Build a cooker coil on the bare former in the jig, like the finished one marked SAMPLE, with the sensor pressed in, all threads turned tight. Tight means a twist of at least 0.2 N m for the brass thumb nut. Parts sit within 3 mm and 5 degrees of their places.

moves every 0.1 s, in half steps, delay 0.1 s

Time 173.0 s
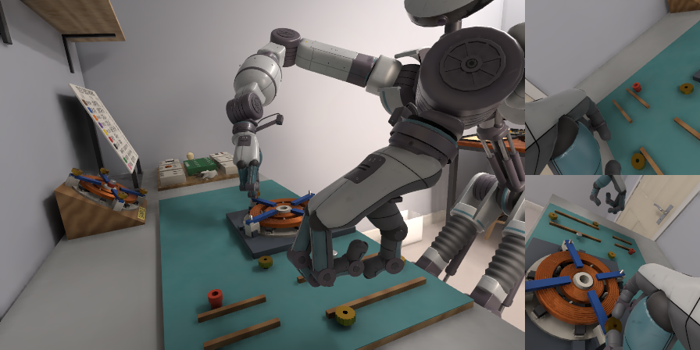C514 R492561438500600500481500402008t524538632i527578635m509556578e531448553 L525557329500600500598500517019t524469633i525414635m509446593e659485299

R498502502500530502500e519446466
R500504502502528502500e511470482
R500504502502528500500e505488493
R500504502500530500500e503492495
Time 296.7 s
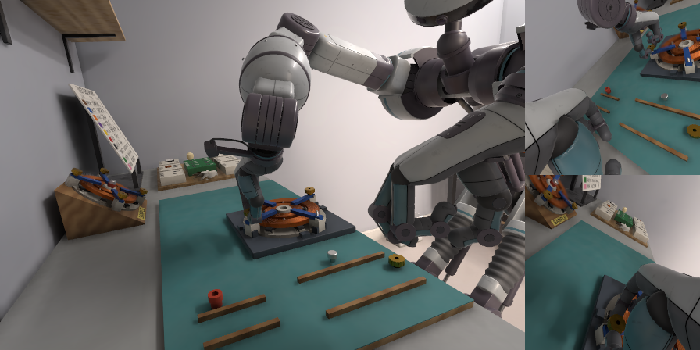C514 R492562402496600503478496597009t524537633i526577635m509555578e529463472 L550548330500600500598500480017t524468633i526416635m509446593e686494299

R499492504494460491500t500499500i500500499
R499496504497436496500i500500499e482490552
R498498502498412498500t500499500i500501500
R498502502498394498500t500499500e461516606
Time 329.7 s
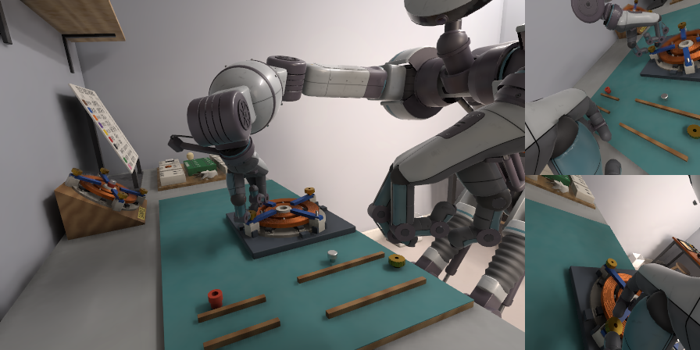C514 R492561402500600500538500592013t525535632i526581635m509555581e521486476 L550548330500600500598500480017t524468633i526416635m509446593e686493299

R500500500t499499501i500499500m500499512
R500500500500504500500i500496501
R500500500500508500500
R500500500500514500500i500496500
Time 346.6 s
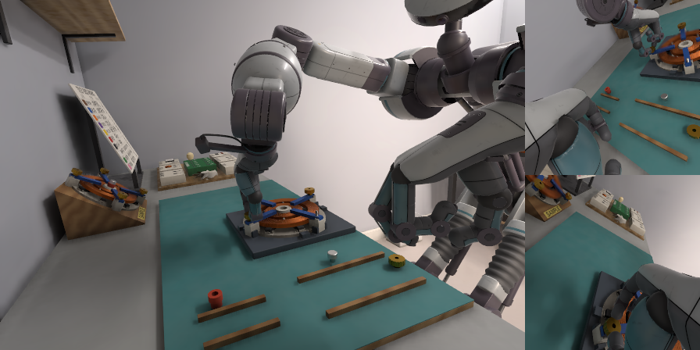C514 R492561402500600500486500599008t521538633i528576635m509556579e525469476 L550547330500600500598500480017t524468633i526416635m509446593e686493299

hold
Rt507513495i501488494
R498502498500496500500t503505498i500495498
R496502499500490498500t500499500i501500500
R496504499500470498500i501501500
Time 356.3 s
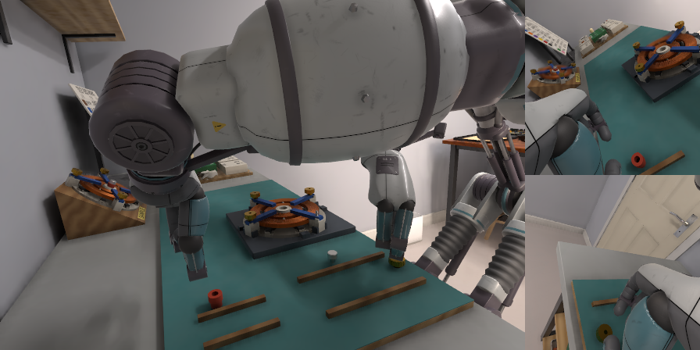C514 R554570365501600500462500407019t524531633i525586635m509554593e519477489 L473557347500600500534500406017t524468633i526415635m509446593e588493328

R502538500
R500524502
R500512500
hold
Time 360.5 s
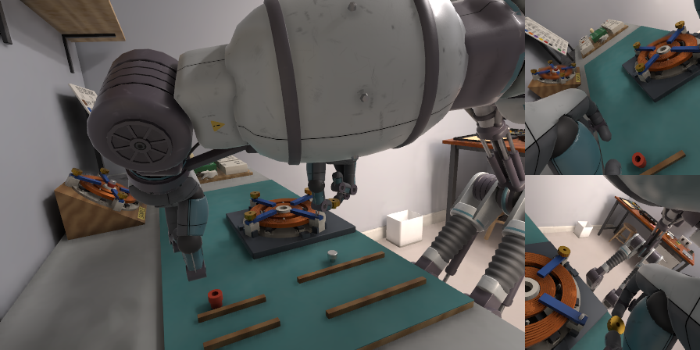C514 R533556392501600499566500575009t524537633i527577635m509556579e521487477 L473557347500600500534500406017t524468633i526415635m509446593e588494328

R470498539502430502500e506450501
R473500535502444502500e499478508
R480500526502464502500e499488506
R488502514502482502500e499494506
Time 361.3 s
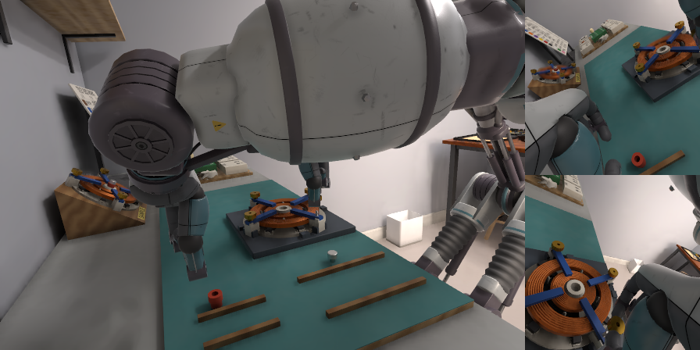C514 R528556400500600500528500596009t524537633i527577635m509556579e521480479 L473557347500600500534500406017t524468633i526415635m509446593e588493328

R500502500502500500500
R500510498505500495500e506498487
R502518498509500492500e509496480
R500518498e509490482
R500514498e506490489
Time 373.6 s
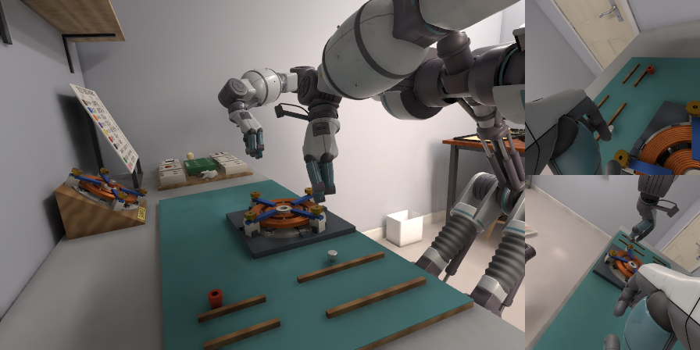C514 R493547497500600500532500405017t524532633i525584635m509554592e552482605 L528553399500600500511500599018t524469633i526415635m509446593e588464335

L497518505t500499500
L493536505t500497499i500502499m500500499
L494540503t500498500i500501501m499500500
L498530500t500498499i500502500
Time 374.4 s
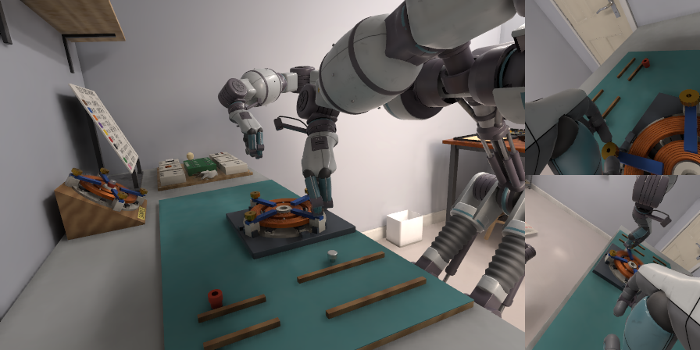C514 R493547497500600500532500405017t524532633i525584635m509554592e552482605 L528561400500600500511500599014t524466633i526418635m508446592e585468336

Lt500500501i500501500
Lt500496500i501505500
L500500498500502500500t500495500
L500500498500506500500i501505500
L500500500500514500500t500502500i500501500
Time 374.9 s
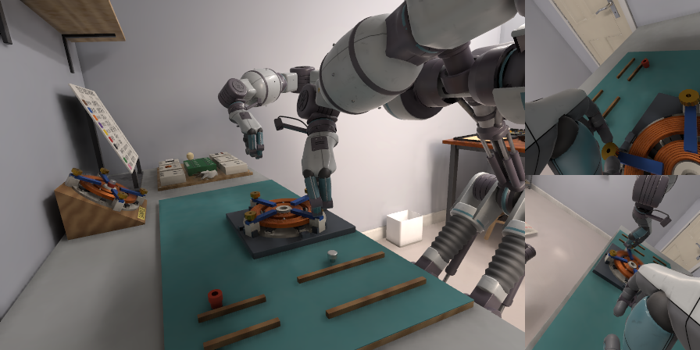C514 R493547497500600500532500405017t524532633i525584635m509554592e552482605 L527561399500600500513500599010t524464634i527421636m508446593e586468336

L500500500500534500500t500498498i500503498m500500499e520492485
L500502498502556500500t501495497i501507497m500501496e538486471
L500500498502584500500t500491497i501509496
L502500498502606502500m500500496e592494430
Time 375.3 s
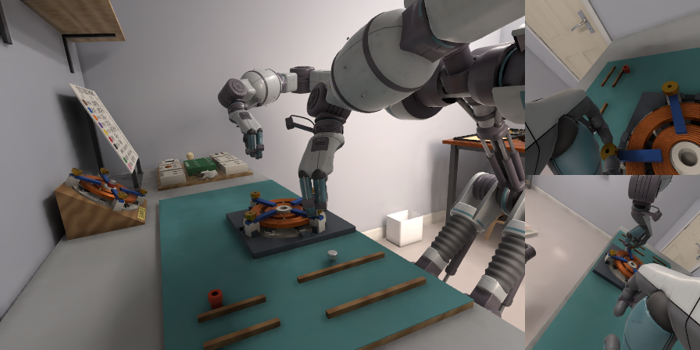C514 R492548498500600499532499405017t524532633i525584635m509554592e552482605 L527561399501600500549500587008t525463633i526422635m508446590e593466330

L502500500502616502500t500491497i501509496m500500496
L502500500502616502500m500500496e617512422
L500500500502606502500i502510496m500500496
L500500500504596501500m500500496e593516448
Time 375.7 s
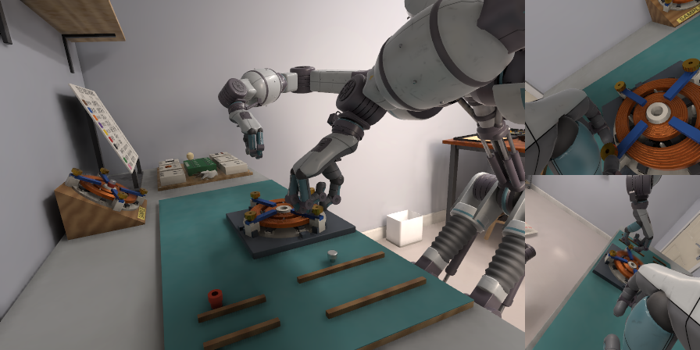C514 R493547497500600500532499405017t524532633i525584635m509554592e552482605 L527561399501600498597500525008t524463633i526422635m508446585e613468316

L500500500504586501500
L500500500504574501500m500500496e551500479
L500500500504562499500e530482495
L498500500502558500500e518470501
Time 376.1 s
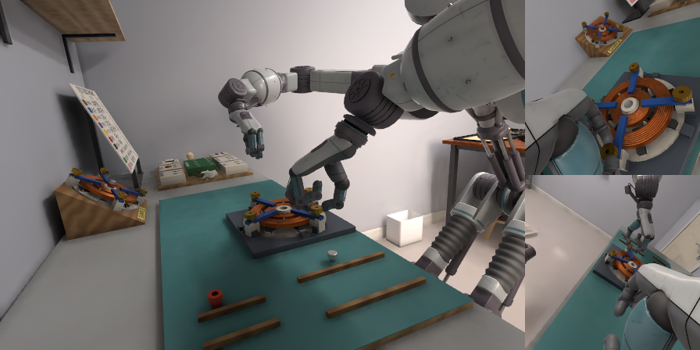C514 R493548497500600500532500405017t524532633i525584635m509554592e552482605 L527561399500600499596499471008t524463633i527422635m508446580e624467311

L498500500502556500500m500498498
L498500500502552500500e499476508
L498500500502550500500
L498500500502548500500
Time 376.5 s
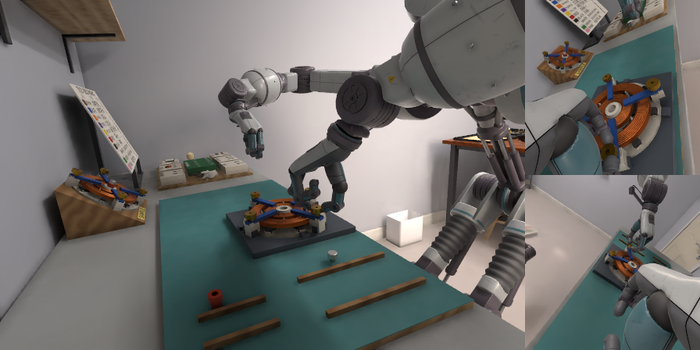C514 R493547497500600500532500405017t524532633i525584635m509554592e552482605 L527561399500600499577499437009t524463633i527423635m508444578e624463312

L498500500502548500500e496546487
L498500500502550500500
L498500500502558500500
L496500503502566498500e465562500
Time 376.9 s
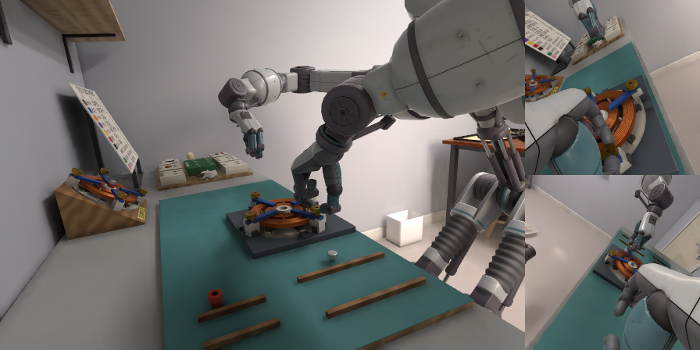C514 R493547497500600500532500405017t524532633i525584635m509554592e552482605 L527561400499600500549500413009t525463633i527423636m508444578e622474309

L496500503500570498500
L496500503500582498500e439540520
L498500502500596498500
L498500502500608498500e404530546
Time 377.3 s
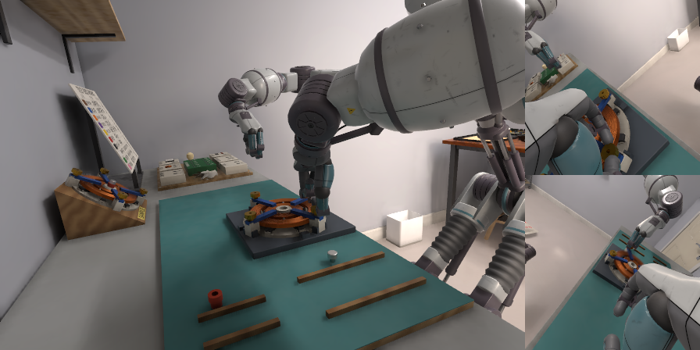C514 R493547497500600500532500405017t524532633i525584635m509554592e552482605 L527561400499600500493500400009t525463633i527423636m508444578e611484313

L498500502500616498500e398514559
L499500504498618498500
R500502502500500500500 L499500504495620497500e401502573
L498500502495620497500e411494574
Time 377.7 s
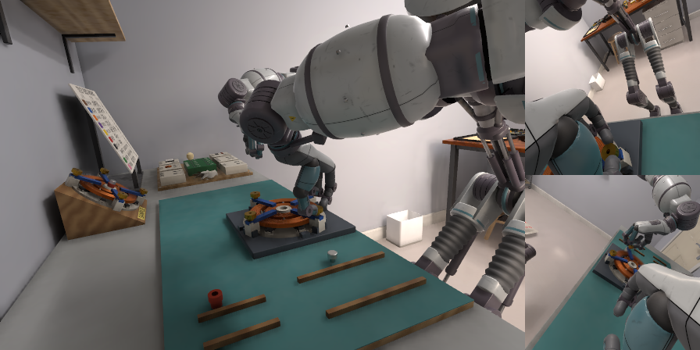C514 R493548497500600500533500405017t524532633i525584635m509554592e552482605 L527561400499600502421500439009t525463633i527423636m508444578e592486325

L498500502496620499500e421488572
R500498500 L500500502496620499500e439484561
L500500502494620499500
L500500502494608501500e465466544
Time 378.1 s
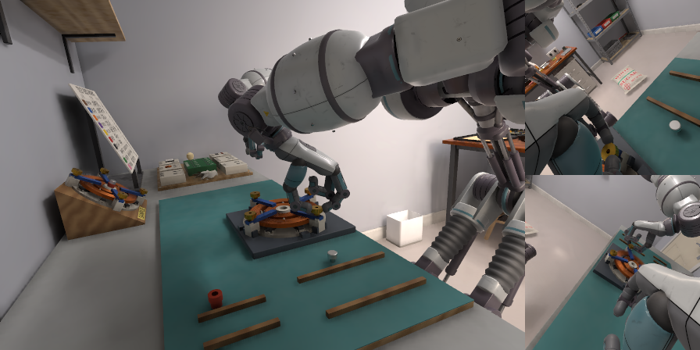C514 R493548497500600500532500405017t524532633i525584635m509554592e552482605 L527561400500600502402500520009t525463633i527423636m508444578e580484337

L500500502496584501500e479426542
L500500502496554501500e486420539
L500498502496524501500
hold
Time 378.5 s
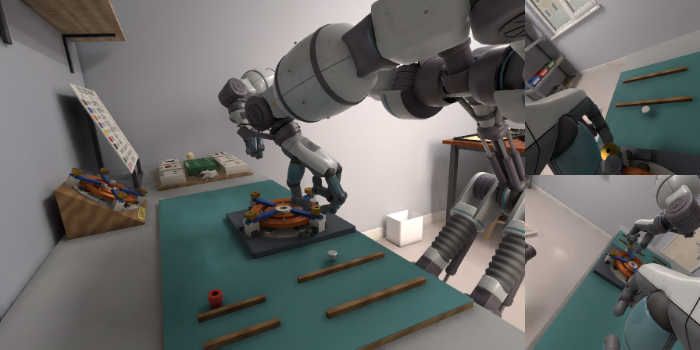C514 R493548498500600500532500405017t524532633i525584635m509554592e552482605 L527561400500600501419500559009t526463633i527422636m508444578e578472343

hold
R500500500
L500500500500500500500
hold
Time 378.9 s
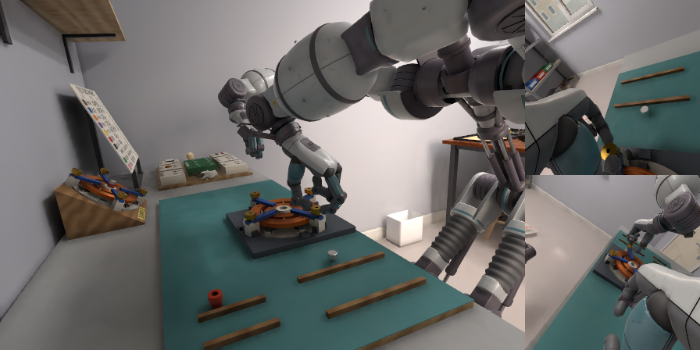C514 R493548497500600500532500405017t524532633i525584635m509554592e552482605 L527561400501600501419500559009t525463633i527422636m508444578e578472343

hold
hold
L500500502496492501500t500495498i501506497
L500500502496482501500t500499500i500501500
L500500502496462501500t500501500i500499500e502502498
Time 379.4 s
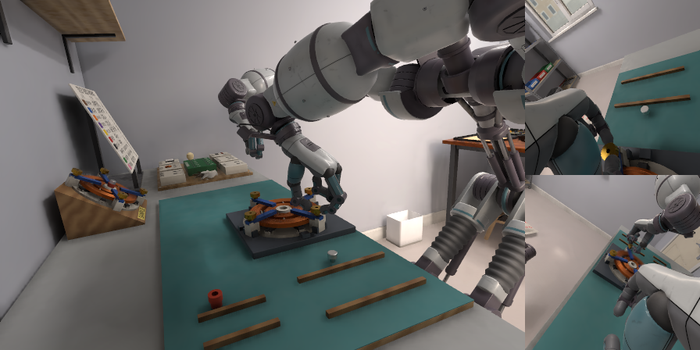C514 R493548497500600500532500405017t524532633i525584635m509554592e552482605 L527561400501600501417500556009t525463633i527422636m508444578e578473343

L500500502498438502500
L498500502498410502500t500501500i500499500e516514477
L498498498500392500500t500501500i500499500e532516460
L498500498502382500500t500503500i499498500e544512450
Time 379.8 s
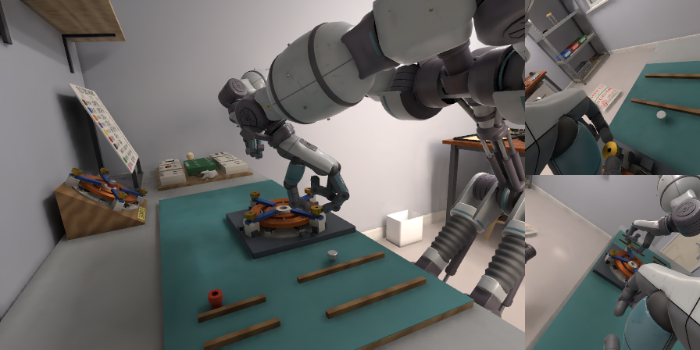C514 R493548498500600500532500405017t524532633i525584635m509554592e553482605 L527561401499600499400499509012t525464633i527420636m508444578e581475338

L497500496502380500500
L499500496502380500500t500501500m500500502e574510431
L499498496502380500500t500499500i500499499m500501507e585500429
L500498498502380502500m500502509e594490432
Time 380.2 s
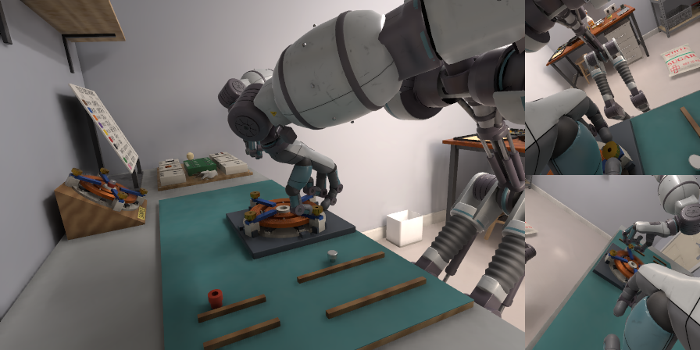C514 R493548497500600500532500405017t524532633i525584635m509554592e552482605 L527562400500600498428499431015t525466633i526419636m508444580e594476326

L502500498502382502500t499499500m500502509e599484437
L501500496502384502500m500500507e600476445
L501498496503388504500e595456460
L502496498503404504500
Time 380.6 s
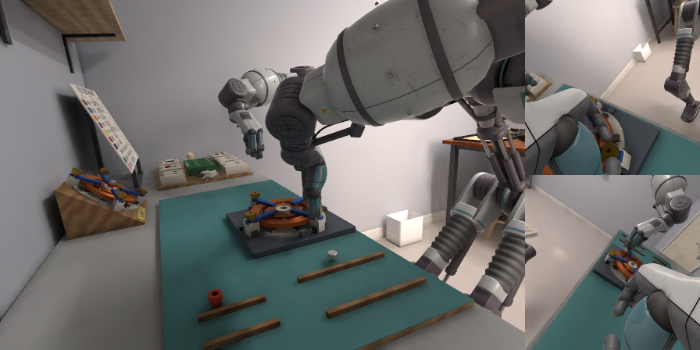C514 R493548497500600500532500405017t524532633i525584635m509554592e553482605 L526562400501600498503498400013t524466633i526418635m508446590e612469316

L502498500503420504500e552432497
L500500502503430504500m500500501
L502500500500438502500e512388545
L502500500500452502500e499394553
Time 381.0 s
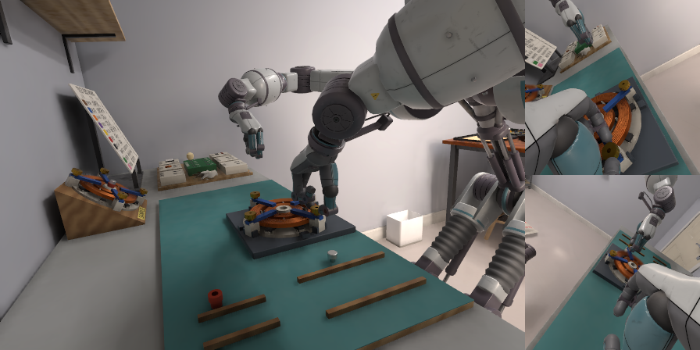C514 R493548497500600500532500405017t524532633i525584635m509554592e552482605 L526562400501600500557500418014t524466633i526418635m508446592e619452319

L502498500498462502500e497424543
L502500500498468500500e501462520
L504500497500470500500e506480509
L502500498500470500500e505490503
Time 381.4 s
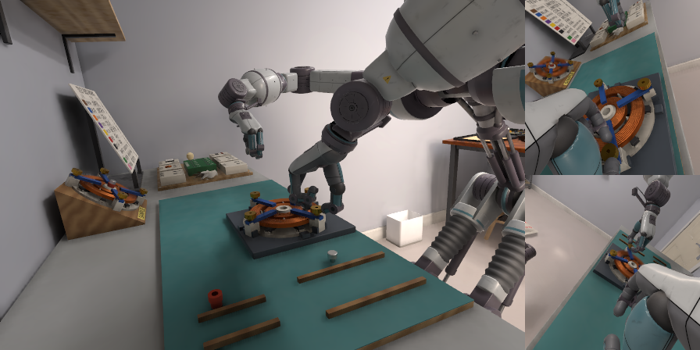C514 R493548498500600500532500405017t524532633i525584635m509554592e552482605 L527561400501600500577499437013t524466633i526418635m508446592e619442324

L502500500498470500500e507506493
L500500502498468500500e510532476
L500502502500456500500m500500501e514576453
L500500500500442502500e513606443
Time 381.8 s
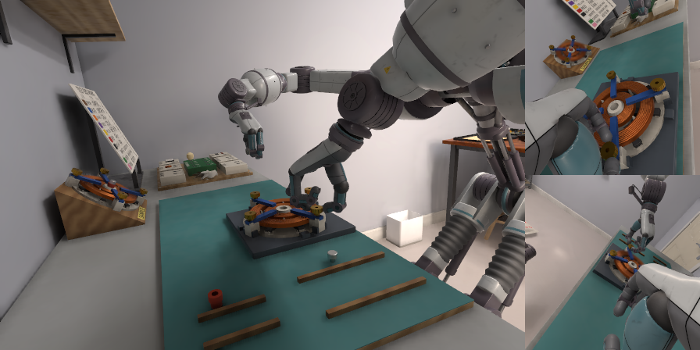C514 R493548498500600500532500405017t524532633i525584635m509554592e552482605 L527561400501600500590499456013t524466633i526418635m508446592e621449320

L499500496498430502500e498614452
L499498496498424502500
L500500500498414500500
L501498504498406500500e422494541
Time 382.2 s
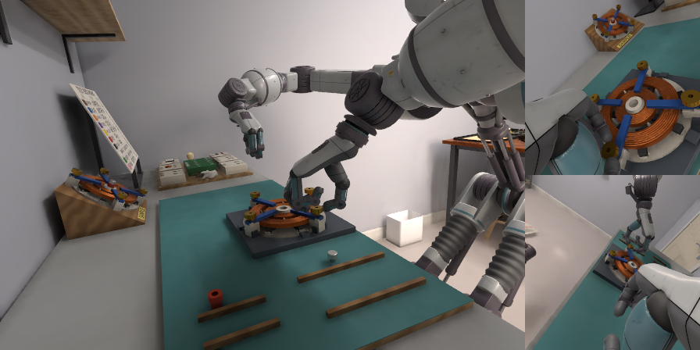C514 R493547497500600500533500405017t524532633i525584635m509554592e552482605 L527561399500600501600500506013t524465633i526418635m508446593e617464315

L503500504498396500500
L502502502496388499500e387486576
L502504502495382497500e381486589
L503502504495382497500e391492589
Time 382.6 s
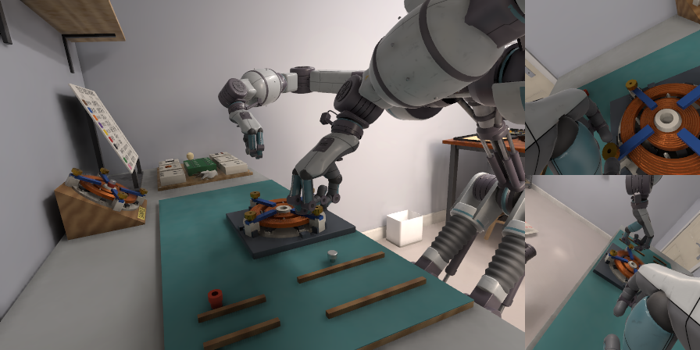C514 R493547498500600500532500405017t524532633i525584635m509554592e552482605 L527561399499600502568499573013t524466633i526418635m508446593e597462328

L503500504495382497500e407492586
L501500504495384495500e421498576
L501500504497402494500e442506556
L503502504497426494500e462486549
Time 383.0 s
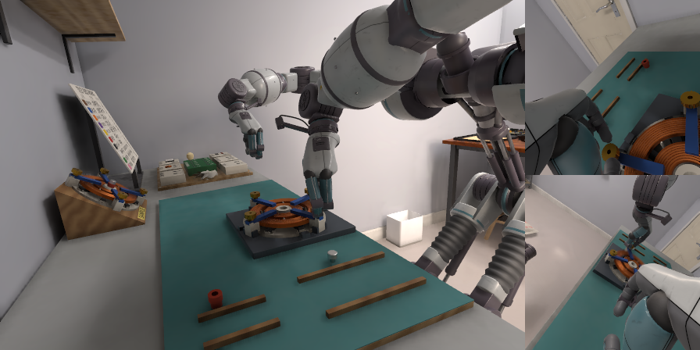C514 R493547498500600500532500405017t524532633i525584635m509554592e552482605 L527561400498600501491499600014t524466633i526418635m508446593e582463342

L502502502499458496500e480472538
hold
hold
L502500498500500498500
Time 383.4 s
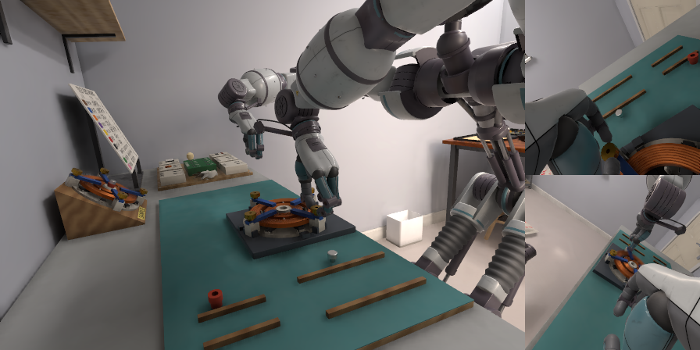C514 R493548498500600500532500405017t524532633i525584635m509554592e552482605 L528561400500600500466500594013t524466633i526418635m508446593e580459346

L500500498t500499500i500501500
Lt500495500i500505500
L498500502500502500500t501500500
L500500500500506500500i501505500
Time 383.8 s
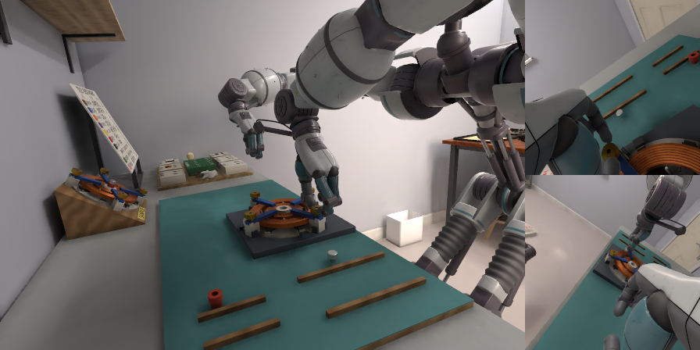C514 R493548498500600500532500405017t524532633i525584635m509554592e552482605 L528561400500600500466500594011t524464633i526421635m508446593e580459346

L500500500500512500500t501500500i500501500
L500500500500532500500t500496498i501504498m500500497
L500500500500554500500t500491497i501507496m500501496
L500500498500582500500t501491497i502509496e537484467
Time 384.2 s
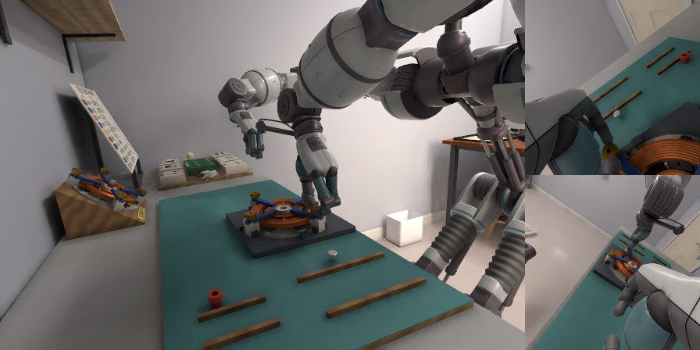C514 R493548497500600500533500405017t524532633i525584635m509554592e552482605 L527561400500600500482500598010t525464633i526422635m508446592e582458344

L502502498502606500500t501491497i502509496m500500496e559478452
L502500498502618502500m500500496e578484434
L500502498502620502500m500500496e592494422
L500502498502620502500m500500496e604504418
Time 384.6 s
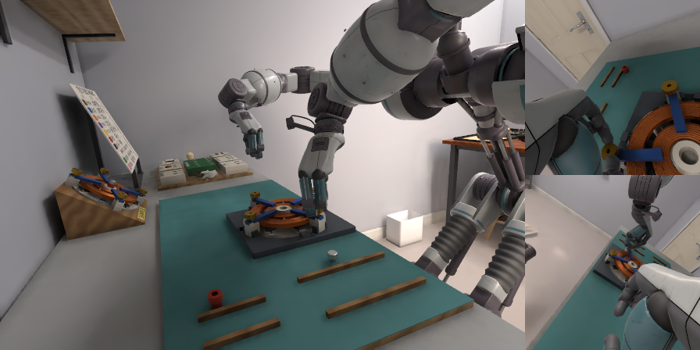C514 R493547498500600500532500405017t524532633i525584635m509554592e553482605 L527561399501600499554500584008t525463633i527423635m509446586e596455332

L500502500502618502500m500500496
L500502500502610502500e607522423
L500500500504600501500m500500496
L500500500504588501500e571510462
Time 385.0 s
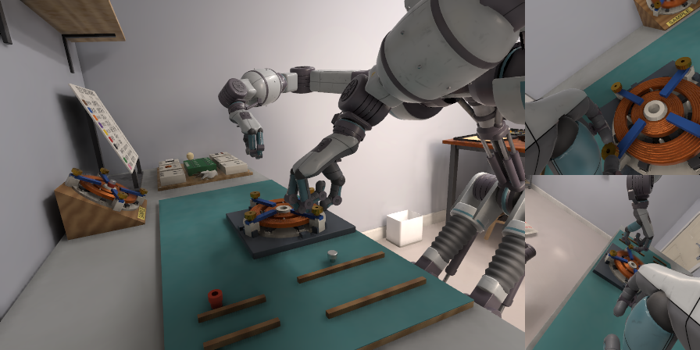C514 R493547497500600500532500405017t524532633i525584635m509554592e553482605 L527561399501600498598500518008t525463633i527423635m509446582e616457318

L500500500504570501500
L500500500504558499500m500498499e529484493
L500502500504552499500
L500502502502550500500
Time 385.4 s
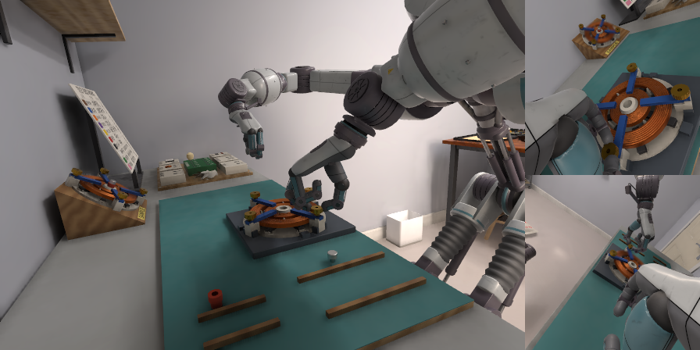C514 R493548498500600500532500405017t524532633i525584635m509554592e552482605 L527561399500600499595499468008t525463633i527423635m509445579e622455316

L500500500502548500500e501488506
L498500500502546500500e504524487
L498500500502544500500e509566468
L500500500502542500500e510590462
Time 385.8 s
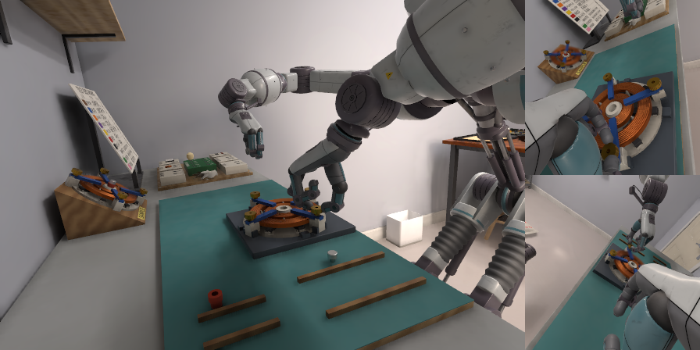C514 R493548498500600500532500405017t524532633i525584635m509554592e552482605 L527561399500600499579499438009t525463633i527423635m509444579e623459314

L500500502502542500500e505596467
L498500502502546500500
L498500500502556500500
L498500502502566500500
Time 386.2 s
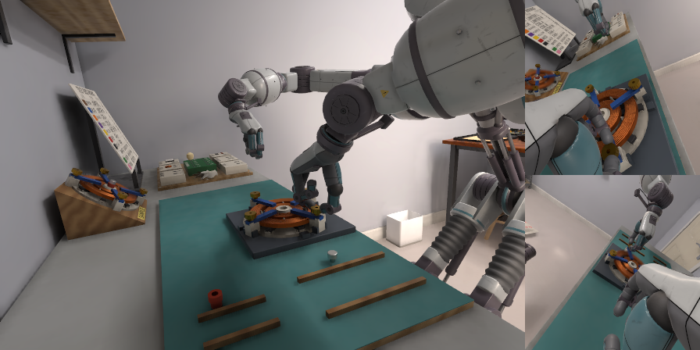C514 R493547497500600500532500405017t524532633i525584635m509554592e552482605 L527561400500600499555500416009t525463633i527423635m509444579e622476309

L498500502500570500500e457550509
L498500502500582500500e442536520
L498500502500596498500
L498500502500608498500e403528549
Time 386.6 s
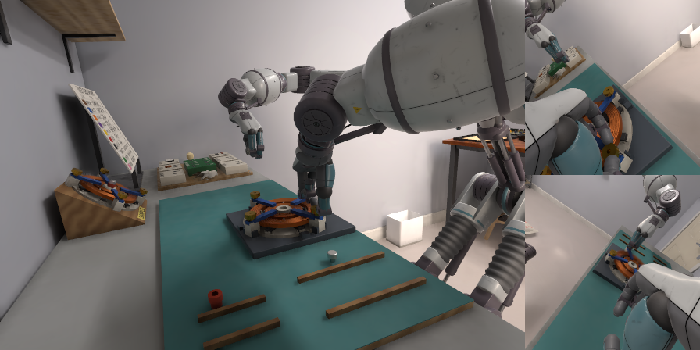C514 R493547497500600500532500405017t524532633i525584635m509554592e552482605 L527561400499600500503500400009t525463633i527423635m509444579e611485312

L498500502500616498500e398512559
L500500502498620498500
L500500502496620499500e401498573
L500502502496620499500e411474576
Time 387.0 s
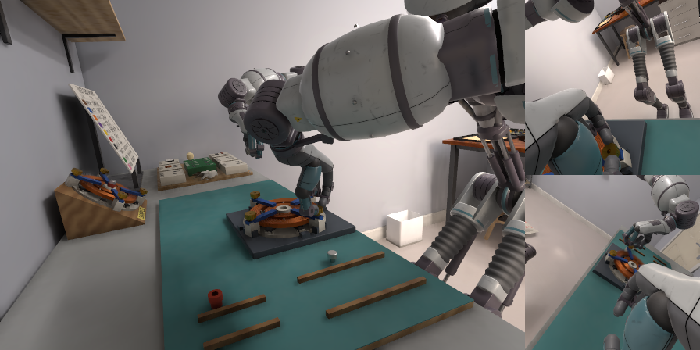C514 R493548497500600500532500405017t524532633i525584635m509554592e552482605 L527561400499600502428500431009t525463633i527423635m509444579e592488325

L500500500496620499500e421472574
L500500500494620499500e436476563
L500500500494620499500e450480553
L500500500494608501500e467460544
